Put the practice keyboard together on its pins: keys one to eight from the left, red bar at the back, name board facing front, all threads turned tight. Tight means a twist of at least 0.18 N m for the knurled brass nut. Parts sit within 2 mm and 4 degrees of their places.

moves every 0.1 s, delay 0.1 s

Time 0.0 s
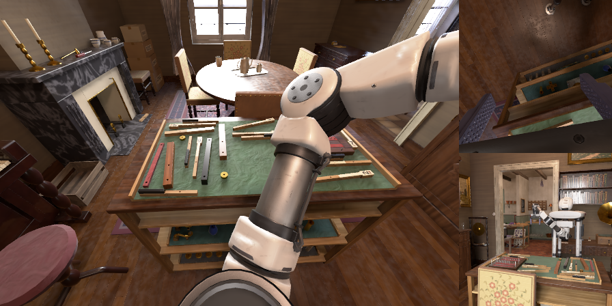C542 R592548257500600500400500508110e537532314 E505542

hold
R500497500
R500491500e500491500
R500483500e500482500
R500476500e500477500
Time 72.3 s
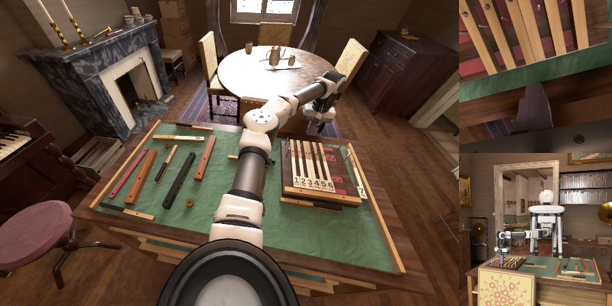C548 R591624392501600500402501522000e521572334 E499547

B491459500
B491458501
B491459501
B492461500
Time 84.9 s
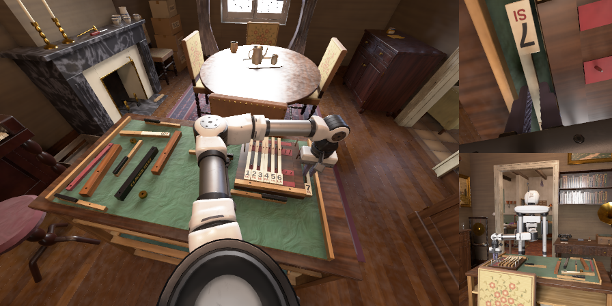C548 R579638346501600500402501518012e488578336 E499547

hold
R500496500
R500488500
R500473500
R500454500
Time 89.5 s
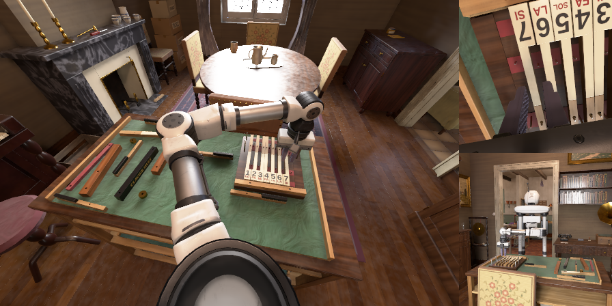C548 R556621353501600501401501513028e468571330 E499547

R458487525499477501500
R452496528499474500500
R448500530500472500500
R448500530500472500500
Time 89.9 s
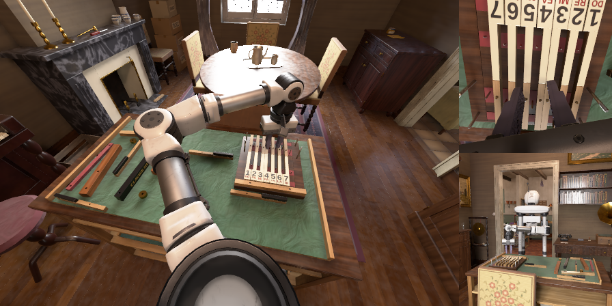C548 R539614363501600500402501482031e458567325 E499547

R448500530500472500500e478503486
R448501530500472501500
R448501530500472501500
R448500530500472500500
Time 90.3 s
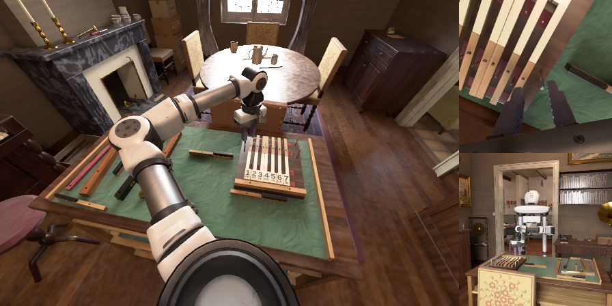C548 R517614375501600500418500443031e448567318 E499547

R448500530500472500500
R448500530500472501500
R449502530501472501500
R451505528501473501500
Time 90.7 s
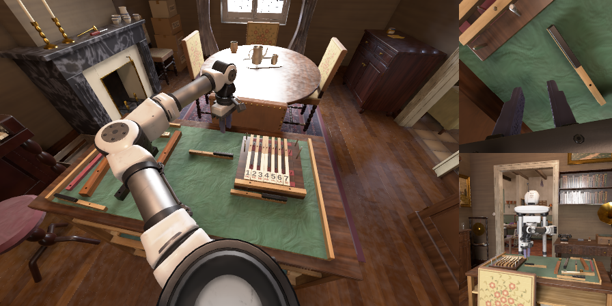C548 R495614388501600499448500415031e443567315 E499547

R458516524500477500500
R468526519500483500500
R480524512501490500500
R490516506501495501500
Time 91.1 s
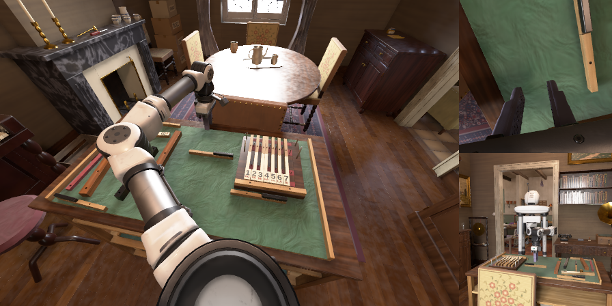C548 R476620399501600499480500402031e443570315 E499547

R496507502
R499502500500499500500
R500500500
hold
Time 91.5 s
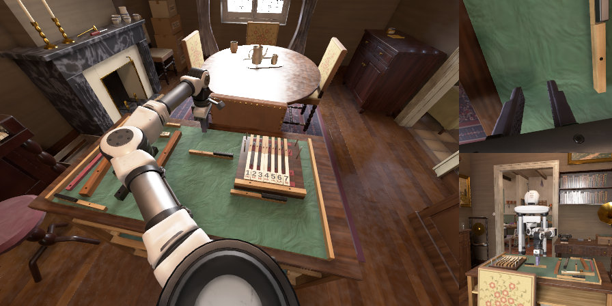C548 R474624400501600500485500401031e443572315 E499547

hold
B501504501
B502509503
B504516505
B506522506
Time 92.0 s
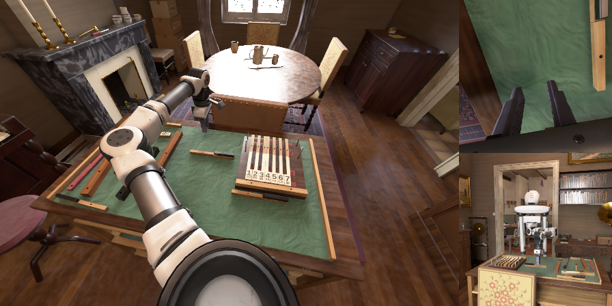C548 R474624400501600500485500401031e443572315 E499547

B507528507
B508533509
B509536511
B510539512
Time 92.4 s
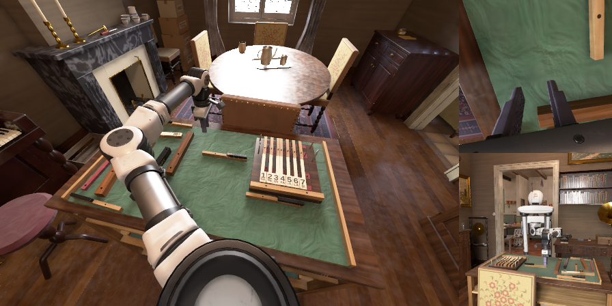C548 R474624400501600500485500401031e443572315 E499547

B510541512
B511542512
B510541512
B510540511
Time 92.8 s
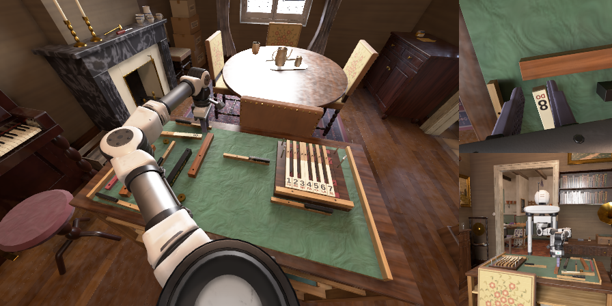C548 R474624400501600500485500401031e443572315 E499547

B509537510
B509534510
B507529509
B506524507
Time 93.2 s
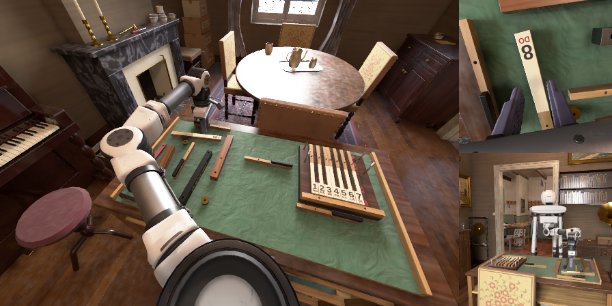C548 R474624400501600500485500401031e443572315 E499547

B505518505
B503512504
B501506502
hold
